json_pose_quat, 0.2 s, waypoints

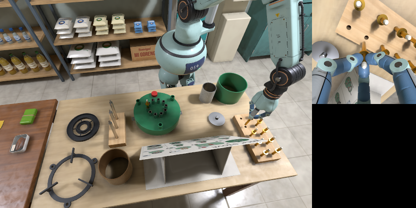R 529 -21 133, 0 0 -100, 93 -38 0, 4, tips 0 -10 146, 9 6 146, -8 4 146. Base. Camera 654 -610 766, -52 30 -80, 52 86 -1
{"arm": {"position": [0.529, -0.021, 0.133], "rotation": [0.000, -0.829, -0.559, -0.003], "gripper": 0.004, "thumb": [0.000, -0.010, 0.146], "index": [0.009, 0.006, 0.146], "middle": [-0.008, 0.004, 0.146]}, "base": [0.000, 0.000, 0.000]}

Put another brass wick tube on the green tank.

{"arm": {"position": [0.505, -0.046, 0.160], "rotation": [0.000, -0.832, -0.555, 0.005], "gripper": 0.003, "thumb": [0.000, 0.005, 0.138], "index": [-0.010, -0.006, 0.133], "middle": [0.011, -0.005, 0.133]}, "base": [-0.001, 0.000, 0.000]}
